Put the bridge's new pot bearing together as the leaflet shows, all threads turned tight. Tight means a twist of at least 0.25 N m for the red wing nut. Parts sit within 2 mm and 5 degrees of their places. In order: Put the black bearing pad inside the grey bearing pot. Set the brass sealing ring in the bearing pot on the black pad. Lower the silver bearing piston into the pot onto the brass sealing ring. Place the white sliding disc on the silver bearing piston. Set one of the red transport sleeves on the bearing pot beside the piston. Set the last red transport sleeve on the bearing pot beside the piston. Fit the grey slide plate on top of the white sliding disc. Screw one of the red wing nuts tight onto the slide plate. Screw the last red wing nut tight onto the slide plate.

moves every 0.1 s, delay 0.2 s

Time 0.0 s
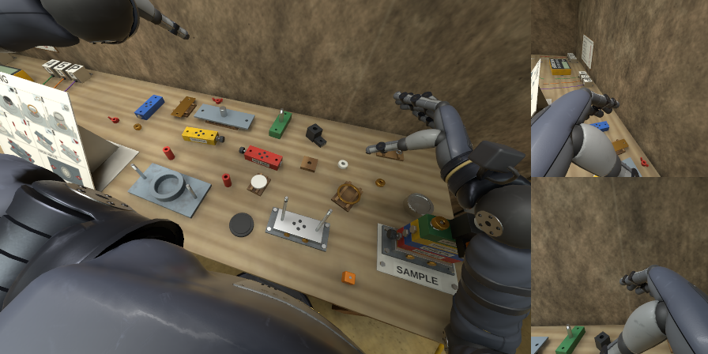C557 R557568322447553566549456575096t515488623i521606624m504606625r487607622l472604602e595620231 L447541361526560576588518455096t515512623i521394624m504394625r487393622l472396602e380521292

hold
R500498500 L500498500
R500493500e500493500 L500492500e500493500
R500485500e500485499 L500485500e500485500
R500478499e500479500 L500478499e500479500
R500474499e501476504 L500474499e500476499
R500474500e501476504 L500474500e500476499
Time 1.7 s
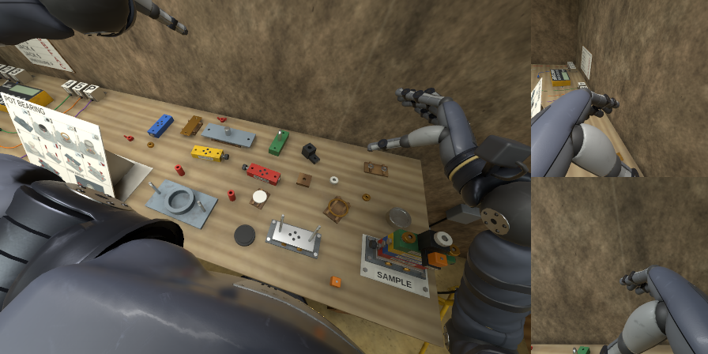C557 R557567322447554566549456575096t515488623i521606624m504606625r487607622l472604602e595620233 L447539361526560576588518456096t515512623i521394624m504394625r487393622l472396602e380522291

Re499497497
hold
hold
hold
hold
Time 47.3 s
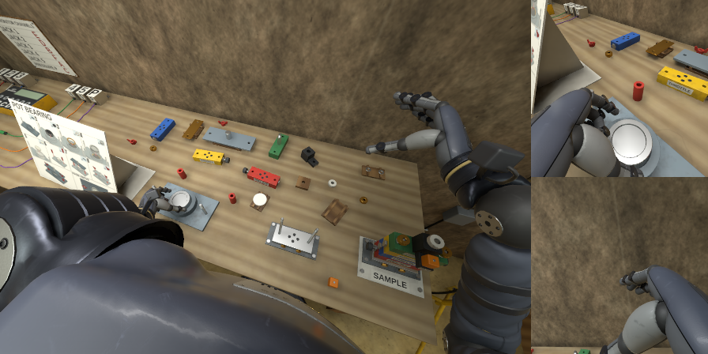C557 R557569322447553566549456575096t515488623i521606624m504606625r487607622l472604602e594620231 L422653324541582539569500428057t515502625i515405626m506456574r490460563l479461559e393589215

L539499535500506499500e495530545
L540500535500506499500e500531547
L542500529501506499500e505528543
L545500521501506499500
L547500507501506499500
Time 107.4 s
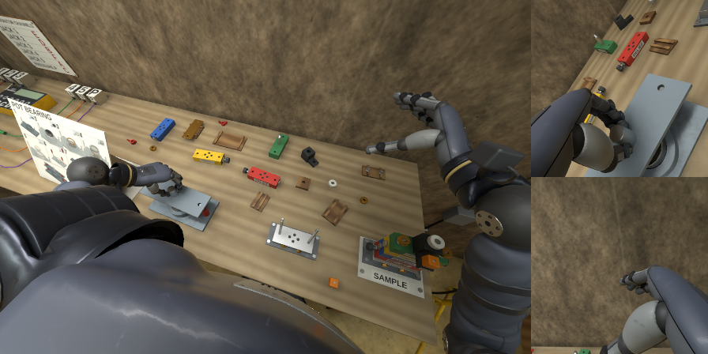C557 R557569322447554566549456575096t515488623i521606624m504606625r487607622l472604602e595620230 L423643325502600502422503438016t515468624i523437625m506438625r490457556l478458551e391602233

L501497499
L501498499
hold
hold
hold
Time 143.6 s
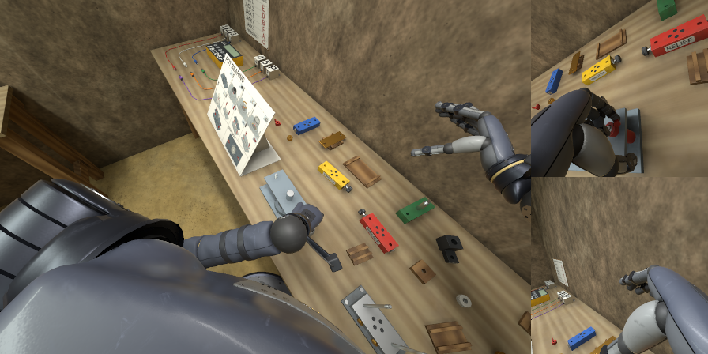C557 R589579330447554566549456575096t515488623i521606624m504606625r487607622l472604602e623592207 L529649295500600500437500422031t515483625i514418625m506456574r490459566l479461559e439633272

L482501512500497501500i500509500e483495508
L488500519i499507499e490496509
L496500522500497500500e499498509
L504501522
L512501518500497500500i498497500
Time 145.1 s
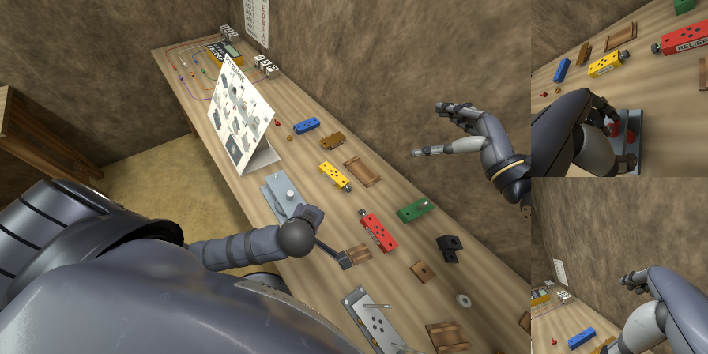C557 R589579330447554566549456575096t515488623i521606624m504606625r487607622l472604602e623592207 L530649295500600499447500415031t515483625i514418626m506456574r490459566l479461559e443634269

L480501509500498500500i500508499
L485501516500498500500i500507499
L492500521500497501500i499504499
L501500523500497501500i498501500
L509501521500497500500i498498500
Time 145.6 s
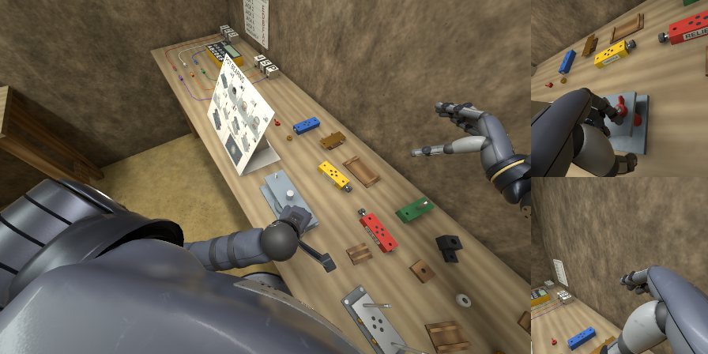C557 R589579330447553566549456575096t515488623i521606624m504606625r487607622l472604602e623592207 L522650296501600499449500414027t515483625i517426625m506456574r490459566l479461559e434632269

L516501514500497500500i498495501
L520501506500497500500i498493501
L517500500i499493501
L509499499i500494500
L503499499
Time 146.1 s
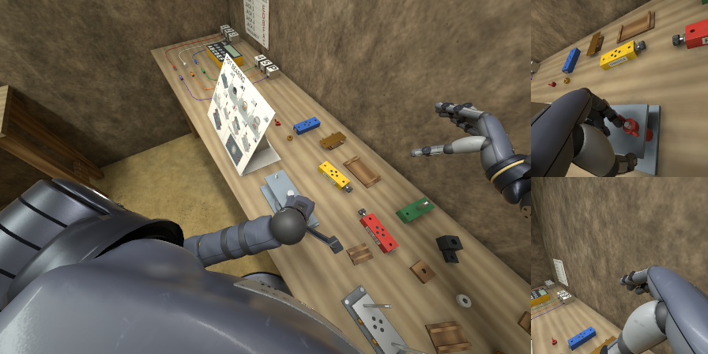C557 R589579329447554566549456575096t515488623i521606624m504606625r487607622l472604602e624592207 L527650303500600499454499411026t515483625i514427625m506456574r490459566l479461559e442633272

hold
hold
L501501501500494500500t500494500i501508501
L502502502500488500500i501512500
L502502502500486500500t500494500i501512500
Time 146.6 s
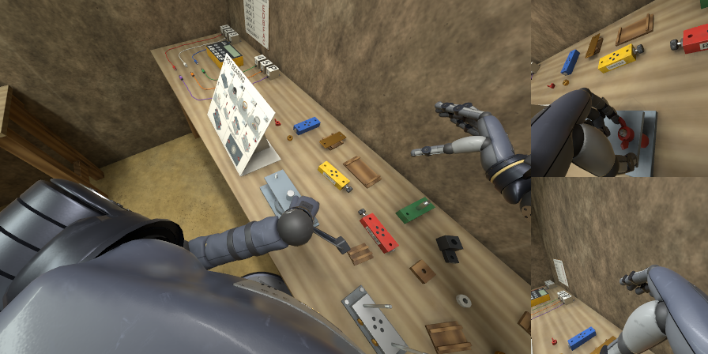C557 R589579330447554566549456575096t515488623i521606624m504606625r487607622l472604602e624592207 L529650303500600499455500411029t515483625i514422625m506456574r490459566l479461559e445633271

L501502502500486501500t500495500
L501501502500486501500t500495500e514501493
L501501502500486500500t500498499
L501501501501491500500t501494498i501507498m500500499r500500499l500500499
L500501500500499500500t500498500i500501500m501500500r500500501l500500501
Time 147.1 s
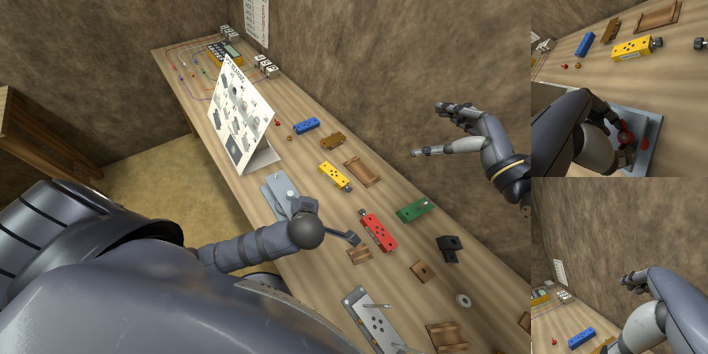C557 R589579330447554566549456575096t515488623i521606624m504606625r487607622l472604602e623592207 L530650304500600499477499403015t515475625i515434626m506456574r490459566l479461559e451634267

L500500500500511500500m500500501l500500501
L499500501500521500500t499502500m500500501r500500501
L499500500500526500500t500501500
L500500500500527500500t499500500e475496524
L500500500500527499500
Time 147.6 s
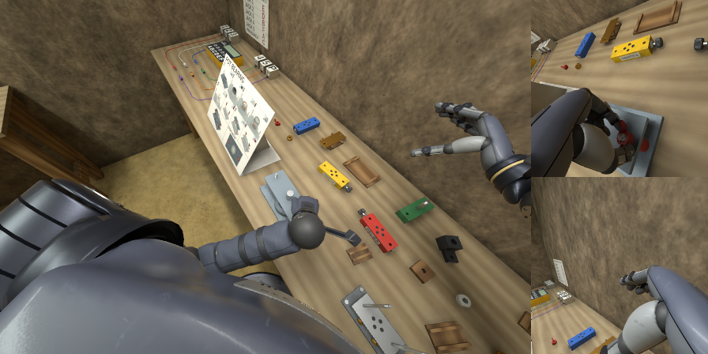C557 R589579330447554566549456575096t515488623i521606624m504606625r487607622l472604602e623592207 L530651305500600500470500405011t516472624i515435626m506457575r490459566l478461560e449634269

L500500500500527499500
L500500500500527500500t498499500
L500500500500526500500t497499500
L500500500499526500500
L500500500499527499500t496499500
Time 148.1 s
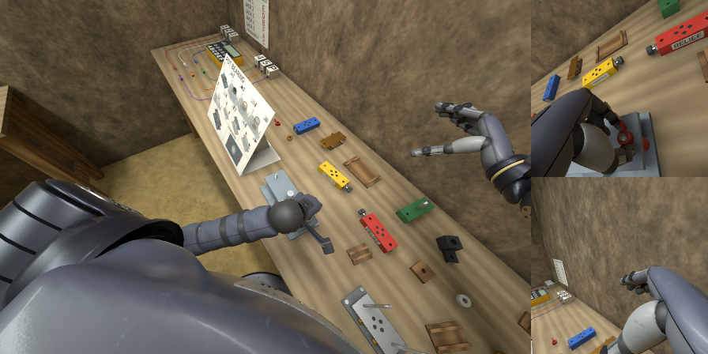C557 R589579330447554566549456575096t515488623i521606624m504606625r487607622l472604602e624592207 L530651305500600500428500431012t517472625i515434626m506456575r490459566l478461560e437631281

L500500500500527499500i500501499
L500500500500527500500t495499499
L500500500500527500500t493499499i500502499
L500500500499527499500
L500500499499527499500t491499499
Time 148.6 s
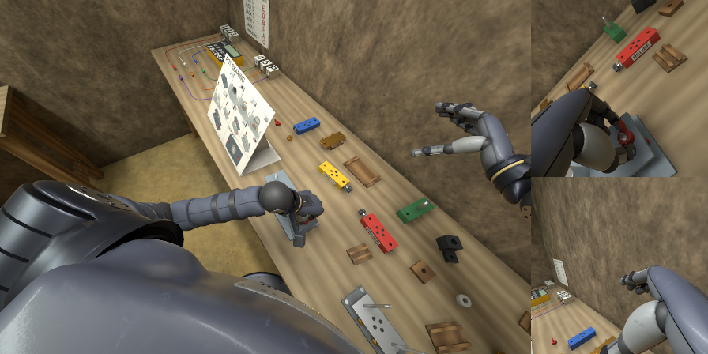C557 R589579330447554566549456575096t515488623i521606624m504606625r487607622l472604602e624592207 L530651305500600500404500472012t519472625i515433625m506456575r490459566l478461560e430624295

L500500499500526500500t490499499i501503499
L500499499500517500500t489499499i501504499
Lt487500499
Lt485500499i501505500
Lt484499499
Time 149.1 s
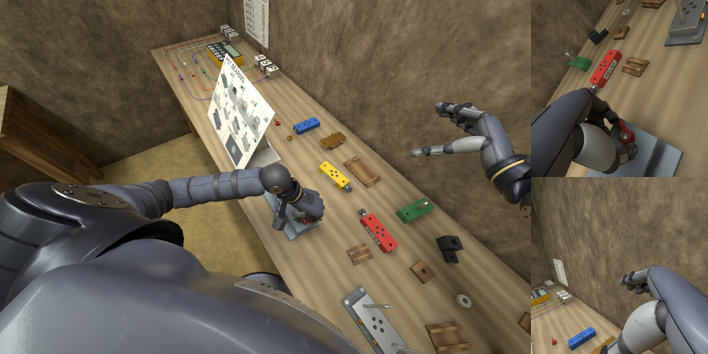C557 R589579329447554566549456575096t515488623i521606624m504606625r487607622l472604602e623592206 L530651305500600500401500514012t521471624i515433625m506456575r490459566l478461560e429617307

L500500499500500500500t483505499i501501500
L500500499500488500500t482505498i501500499
L500500499500476500500t481506498i501499499
L500500500500472500500t483506498
L500497501500474500500t486506499i501498500
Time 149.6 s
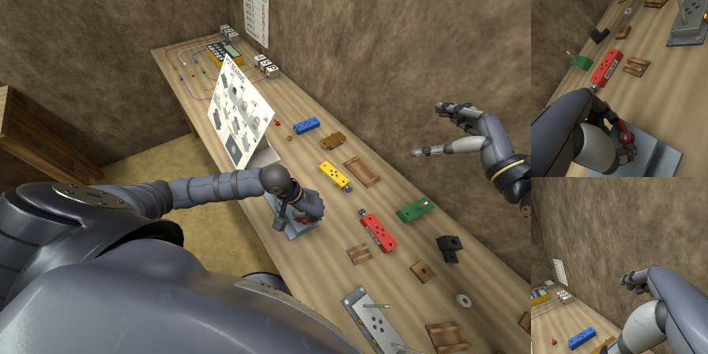C557 R589579329447554566549456575096t515488623i521606624m504606625r487607622l472604602e623592207 L530651304500600500400500506013t518473624i515433625m506456575r490459566l478461560e428618305

L500487501500484500500t495503499i500498500
L500477502t501500500
L496470512t507498501
L492469523t511497502
L489474528t511498501
